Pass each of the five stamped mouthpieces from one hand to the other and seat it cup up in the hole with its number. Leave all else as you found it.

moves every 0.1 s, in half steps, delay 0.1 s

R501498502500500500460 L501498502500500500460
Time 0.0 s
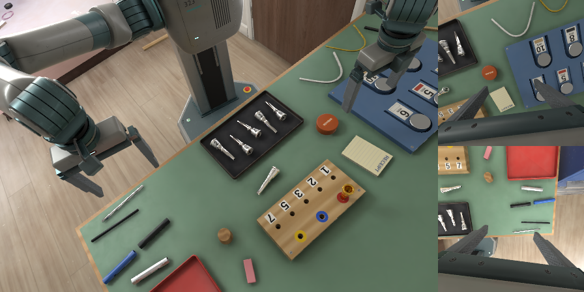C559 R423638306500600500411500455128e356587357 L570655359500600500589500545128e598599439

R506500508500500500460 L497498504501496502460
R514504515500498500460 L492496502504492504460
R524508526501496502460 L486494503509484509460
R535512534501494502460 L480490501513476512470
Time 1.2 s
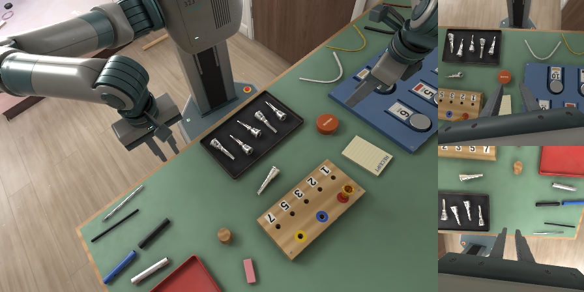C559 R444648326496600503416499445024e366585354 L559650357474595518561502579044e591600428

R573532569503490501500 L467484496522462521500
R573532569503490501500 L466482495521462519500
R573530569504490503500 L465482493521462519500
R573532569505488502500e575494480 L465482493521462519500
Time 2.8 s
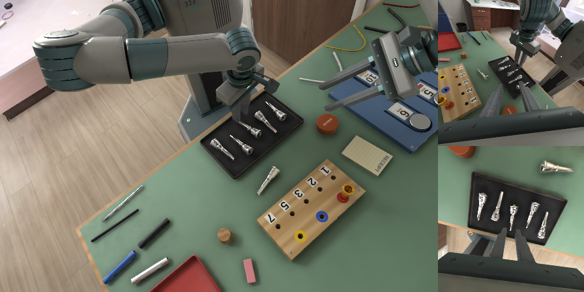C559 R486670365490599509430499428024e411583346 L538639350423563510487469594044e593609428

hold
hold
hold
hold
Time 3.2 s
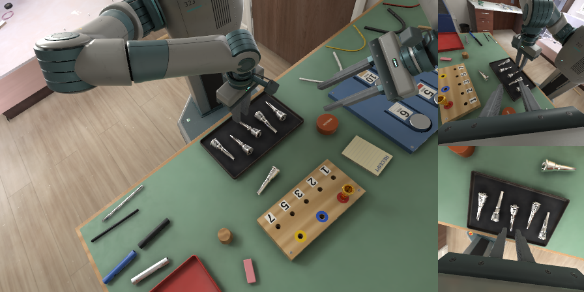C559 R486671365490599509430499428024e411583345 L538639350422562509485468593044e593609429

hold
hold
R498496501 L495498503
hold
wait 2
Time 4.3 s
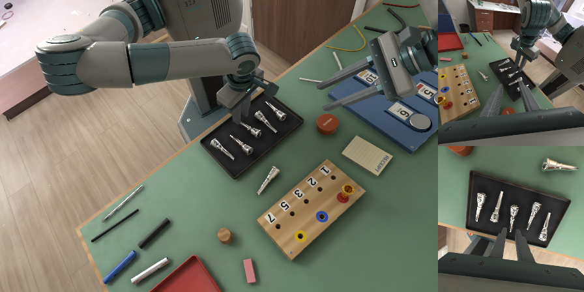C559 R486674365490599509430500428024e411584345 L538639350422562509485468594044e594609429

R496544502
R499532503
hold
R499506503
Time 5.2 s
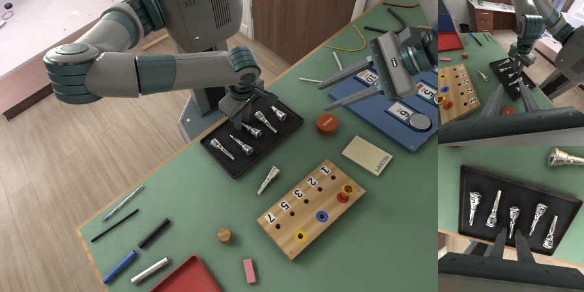C559 R486681365490599510430500428024e413589343 L538639350422562509485468594044e594609429

hold
hold
R499496503
R499484503 L496498502501496502500
R502466499497500499500 L494498501504494503500
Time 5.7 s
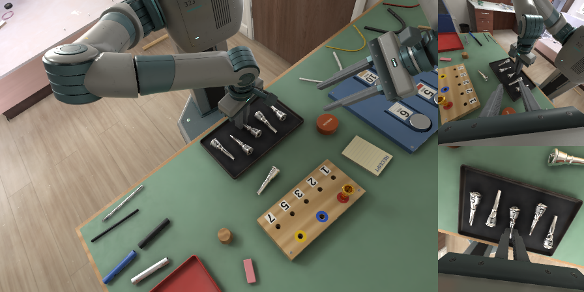C559 R486681365491599509430500428010e412589343 L538639350422562509485468594044e594609429

R514450493489504496500 L491500500505488506500
R529440486480510492500 L490500498509484509500
R545442478471516488500e522444529 L487502497510480511500
R554448473465520484500e529440535 L487502497513476512500
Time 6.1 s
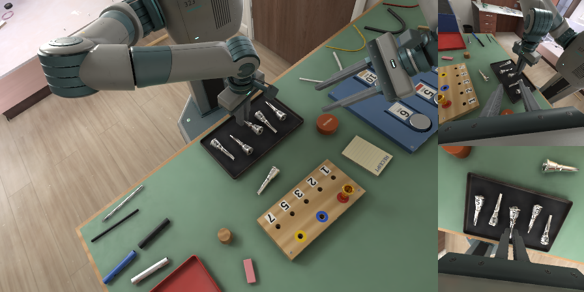C559 R488675364493600505429498430010e412584345 L536639349420559506481465592044e595610430

R558456469460522482500e536442536 L485502496513472513500
R559460466460522482500e543448537 L484504495516470514500
R559460466460522482500e548450538 L483504493517470516500
R559460466460522482500e551454539 L483506493517470516500
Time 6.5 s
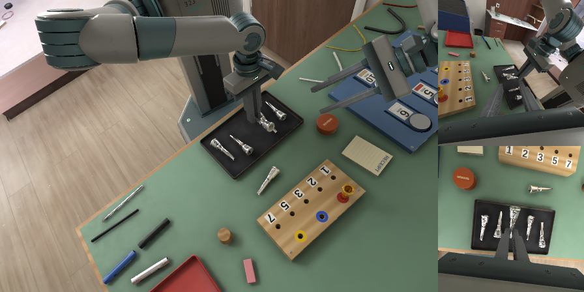C559 R498667359502599483420491441010e418574351 L534640348415553498470456584044e599613435

R557460467459522480500e556458541 L483504493515470517500
R555460468459520480500e559462542 L481504494514470515500
R550464470462518483500e558466540 L476506492514470515500
R543468474468516485500e555474537 L470510490516472514500
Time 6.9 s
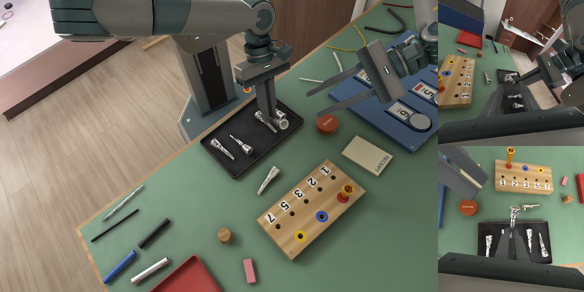C559 R508660352508591460412488454010e427565359 L532641347412545487461444573044e603616440

R535474480476514488500 L459516485514474515500
R524480486482510491500 L448520481513476512500
R512488492488506495500 L442522482508484507500
R503492496 L444520486
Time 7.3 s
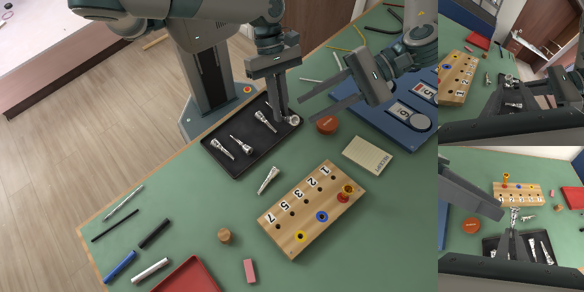C559 R515656349511583445407488464010e435561365 L526644344411539477455435561044e605618443

L454516489
L467512492
L480506496
hold
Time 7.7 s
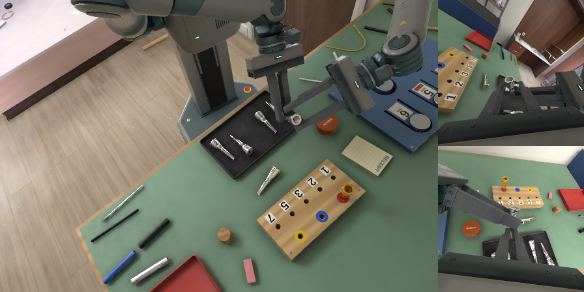C559 R516655348511581443407488465010e436561366 L518647342411538474454433559044e604619440

hold
hold
hold
R498498501 L498498501500500500460
L498498501500500500460
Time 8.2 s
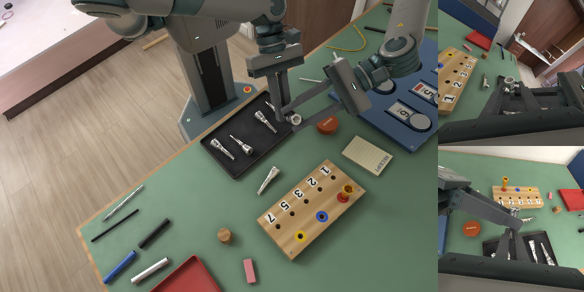C559 R516655348511581443407488465010e436561366 L517648342411538474454433559044e604620440

L498498501500500500463
hold
R496498502500500500514
L496498502
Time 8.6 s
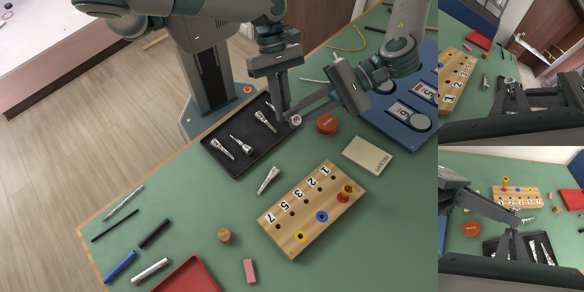C559 R516655348511581443407488465010e436561366 L517648341411538474454433559020e604620440

hold
R498498501
R497494504
R496486509
R495480521503500501500 L496498493497498499500
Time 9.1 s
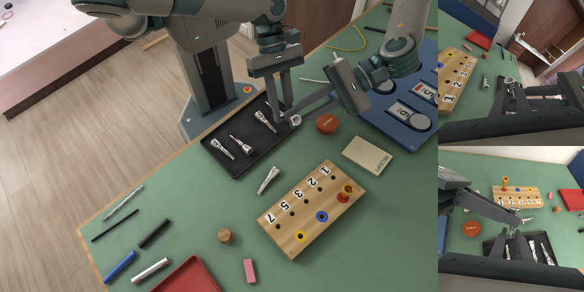C559 R516655348511581443407488465024e436561366 L517648341411538474454433559020e604620440

R492478533508498503500 L493500481494498496500
R489488546515496504500 L486502460487498493500e478494471
R488502551523494506500 L483506439480498488500
R485518555529492508500e487518478 L477508415474496484500
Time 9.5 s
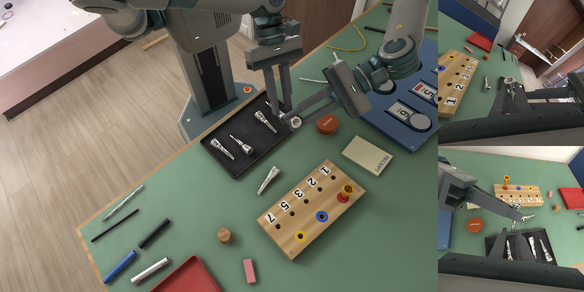C559 R515652353510584446407488464024e434559367 L516648339412539472453436560020e602620438

R486528556533490508500e492524471 L474510399468494480500
R487534558535490507500 L472510386463494480500
R487534558536490509500 L470512383461494477500
R487534558536490509500 L470512378461492477500
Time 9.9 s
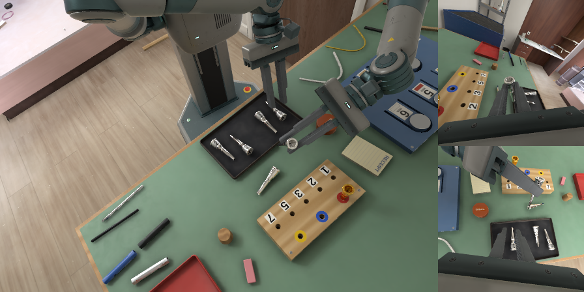C559 R513656362508592462410491457024e432562363 L513650322417542464446452569020e595619428

R486534556534490510500 L470510378461492477500
R486536556534490510500 L470510378460492478500
R487536554531492509500 L472512382460492478500
R488534548529492508500 L474518390463492480500
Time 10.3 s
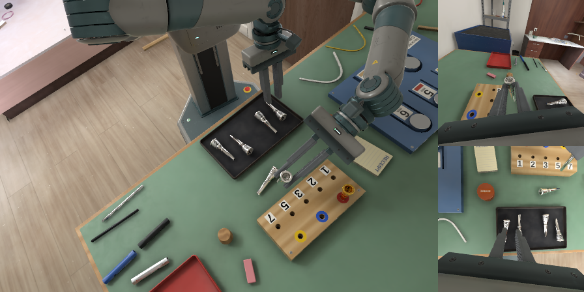C559 R511663372504598482413495451024e432570357 L508652301424544452438476575020e584621416

R491532540525494505500 L479522405469494482500
R493530530518496504500e505536479 L484524432478496487500
R496526518511498504500e507526487 L490528462
R498518510e505516493 L495522487494498496500
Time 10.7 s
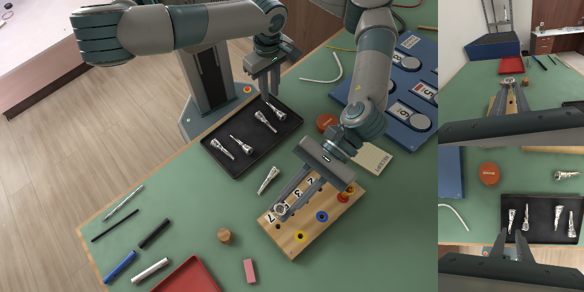C559 R509669379501600498415499447024e432577352 L504656284430542442435497576020e572626407

R498510505e501512493
Re500506496
hold
L499498503
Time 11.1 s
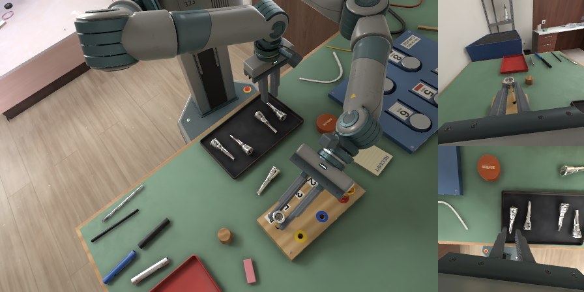C559 R509671380500600500416500446024e433578352 L504660282431541440434500575020e571629406

hold
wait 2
L500496504
hold
hold
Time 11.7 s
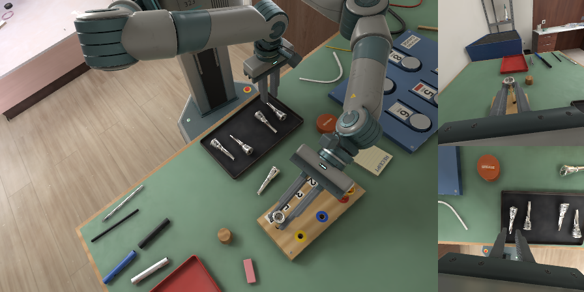C559 R509671380499600500416499446024e433578352 L504660282431541440434500575020e571629405

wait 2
R501506502 L499502503
R501514502501498497500 L499506503498500501500
R499524503 L499512503
R498530501 L499516503
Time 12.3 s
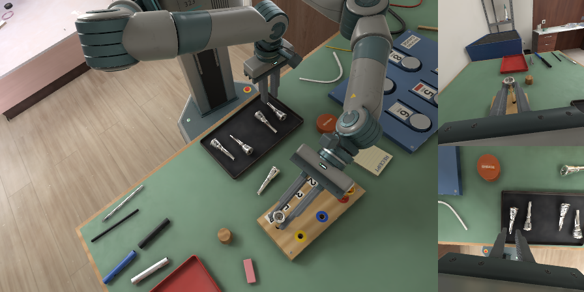C559 R509672380500600500416500446024e433579352 L504660282431541440434501575020e571629406

R498532501 L499520503
R501532502 L499522503
R501528502 L499524503
R499522503 L499524503
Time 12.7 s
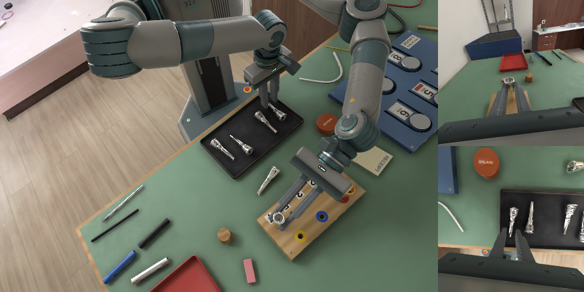C559 R509678380501600500416501446024e434582350 L504664282431541440434501575020e571632406

R499516503 L499520503
R499510503 L499514503
hold
L499500503499500498500
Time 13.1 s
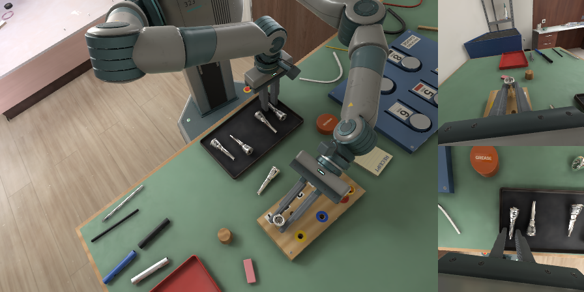C559 R509682380501600500416501446024e435584349 L504668282431541440434501575020e571635406

hold
hold
hold
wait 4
R499500503500500500476 L499498503500500500515
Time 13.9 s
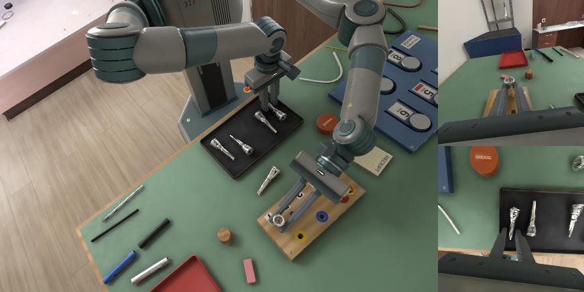C559 R509682380501600500416501446024e435584349 L504668282431541440434501575020e571635406

hold
hold
hold
R501490502e502494504 L504494507
R501476502 L514488515
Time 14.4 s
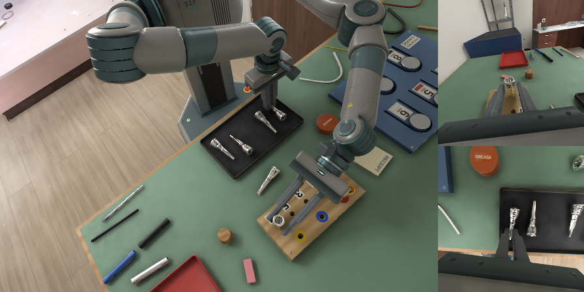C559 R509682380501600500416501446010e435584349 L504668282431541440434501575035e571635406

R504458491496496497500 L528478529501498502500
R513444473489492492500 L540464545503498505500
R522442451481486485500 L547450562505496513509
R528446432476480479500e479488502 L552434577509496522500e579474563
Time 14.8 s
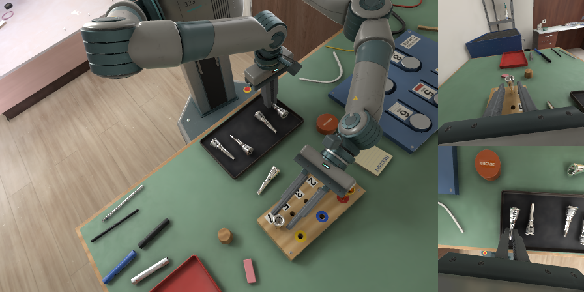C559 R510677378502600499417501444010e434581350 L508666286432541439434500575035e576633409

R534452420471476474500e457484499 L552422586513494529500e583474572
R536456415470474471500e455490496 L552416590516494532500
R536460415470474471500e452496493 L552420595518492536500
R536460417470474471500e454504489 L554426598517492538500
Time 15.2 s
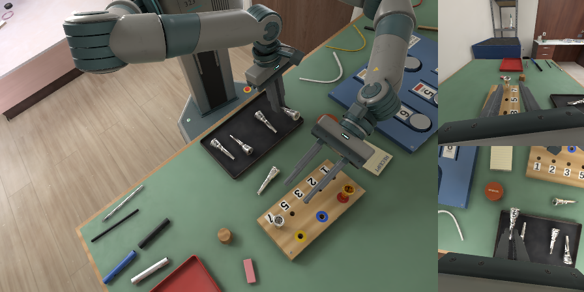C559 R516668366517597485425503433010e427578350 L517654299429534439432485572044e591627422

R536462417470474472500e455512487 L556442602518492540500
R536464417470476471500e456518484 L556458602518492540500
R535464422470476472500e458522483 L556478602519492542500
R529468429474478475500e463522485 L556500602519492542500
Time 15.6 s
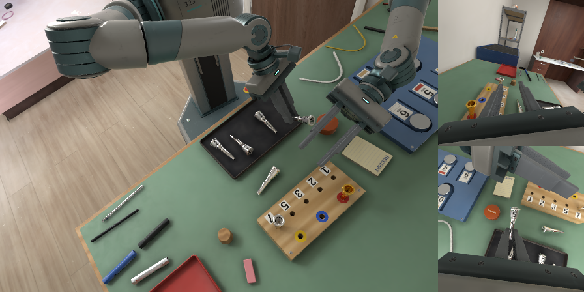C559 R523662351536589473437502422010e419579349 L527643316426523437434463565044e604627439

R525472443478482479500 L554516598519492542500
R519478457483488484500 L546526591519492542500
R512484474488492490500 L522528565516494537500
R504490487495496494500 L490524525512494528500
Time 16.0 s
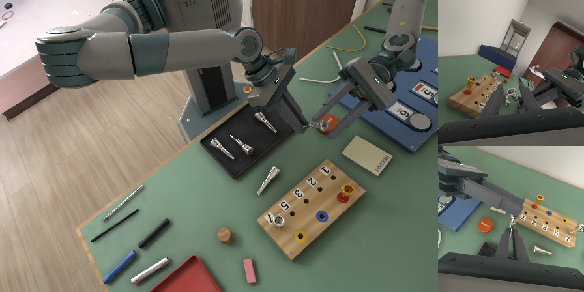C559 R528657340550580467447499416010e413582346 L536645333425512435442440556044e613636458

L467516492
R497498499 L460508478
L470502479501500502500
hold
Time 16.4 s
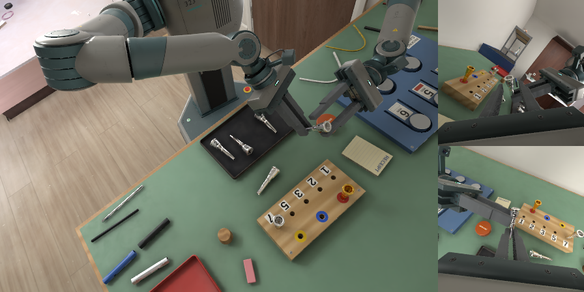C559 R529657338553578466448498415010e412582346 L533648335426506434449431551044e613643460

hold
hold
L496498502
hold
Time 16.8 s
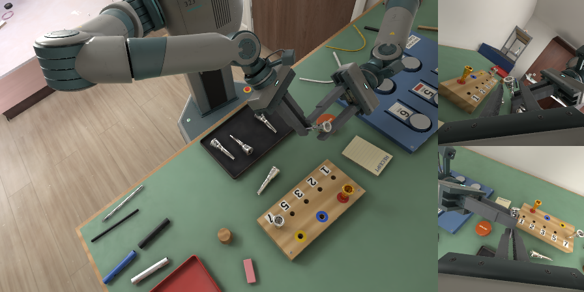C559 R529657338553578466448498415010e412582346 L532648333426506433449431551044e612643458

hold
hold
L496498500
hold
hold
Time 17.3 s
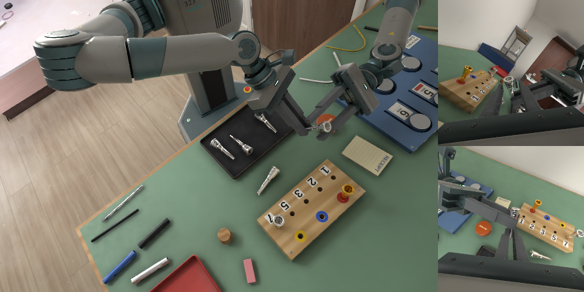C559 R529657338553578466448498415010e412582346 L531648333426506434449431551044e612643458

R496498500
hold
L498498501
L498498501500500500460
L498498501500500500460
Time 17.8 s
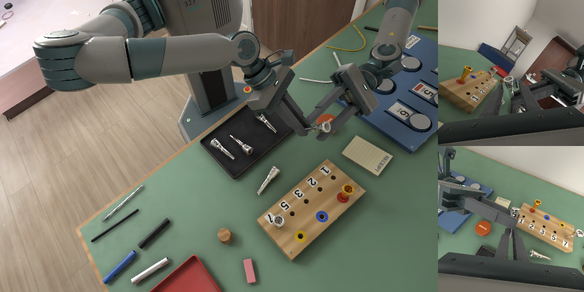C559 R528657338553578466448498415010e411583346 L531648333426506433449431551044e612643457

L498498501500500500476
hold
R499498503500500500514
hold
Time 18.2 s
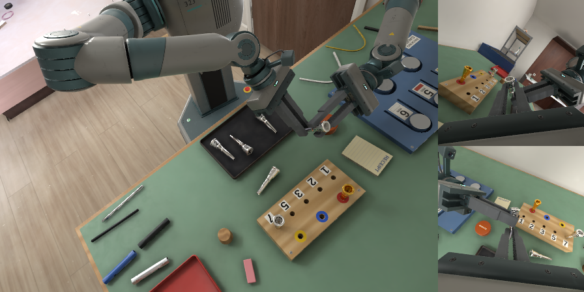C559 R528657338553578466448498415010e411583346 L531648333426506434449431551020e612643457

hold
hold
R496496502
R491488504
R483480511 L496498502
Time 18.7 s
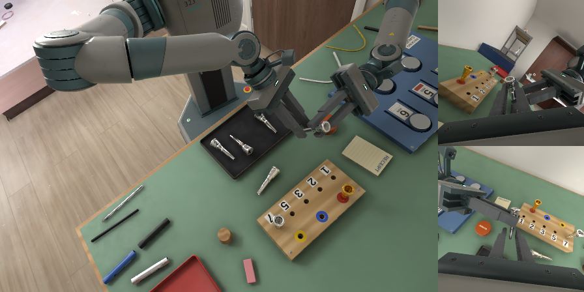C559 R528657338553578466448498415024e412582346 L531649333426506433449431551020e612643457

R468478516504502504500 L495498494498498496500
R452484520510506511500 L489500483496494491500
R438496520516510519500 L483502466494490483500
R428508521521512523500 L477506454493486477500
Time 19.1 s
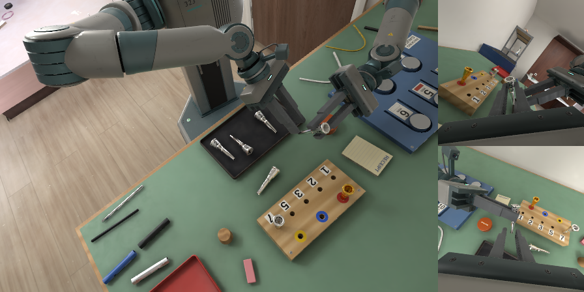C559 R523654341549581468446499416024e408580347 L531649331427507432446433551020e612642456

R424518523524512526500 L472506440489484470500
R423522521525514528500e488494504 L469508430489480465500
R423524521526514529500e495496503 L468508427488478463500
R425526520526514529500 L469506424487478462500
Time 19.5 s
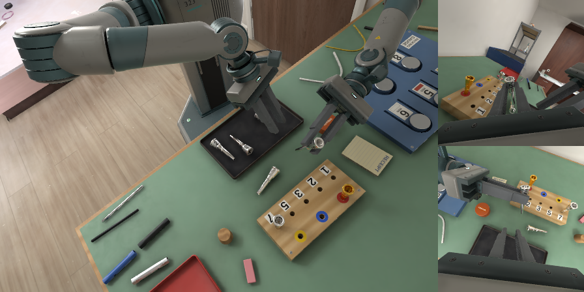C559 R510657344534591476440502420024e405578348 L526651320436515425431446549020e609633448

R426526522526514529500 L469506426487478462500
R426526522526514529500 L469506426487476462500
R426526522526514529500 L469508426487476462500
R426526522526514529500 L471508425488476459500
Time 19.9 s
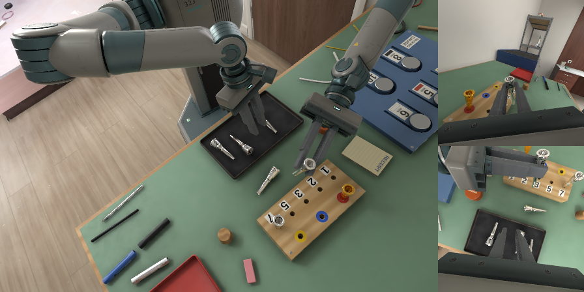C559 R497661347516598489433502426024e403578348 L521652307450522416415467542020e600615435

R428524523525514528500 L472508427489476461500
R432524521523514529500e503514492 L473510429487478462500
R440524519522512525500e505514493 L477514437489480465500
R451524518517508521500 L481520449490482471500
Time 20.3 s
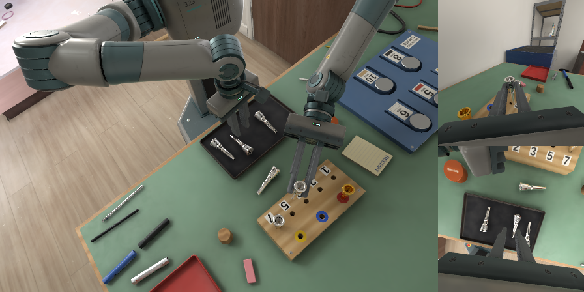C559 R485666350499600502427501432024e402581346 L516654294467525409406490532020e582598421

R468524512512506514500 L488524468
R482522509 L493526486497492490500
R494516505 L498520496
hold
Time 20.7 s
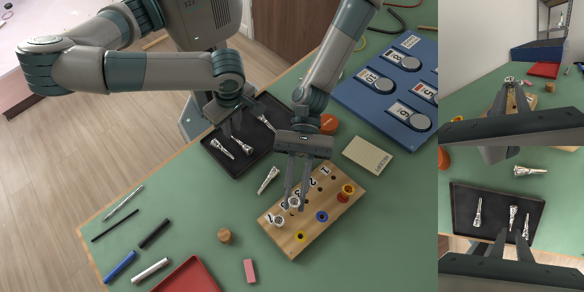C559 R480670352492599509424500435024e403583345 L514658288476525406403502525020e569594412

hold
R501498502
hold
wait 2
L502496504
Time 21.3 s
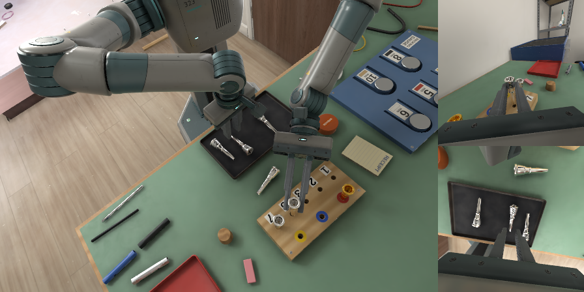C559 R480671352491599509424500435024e403584345 L514660288476525406403502525020e568595411

R502498504 L504496503
hold
L502496504
hold
R501498502
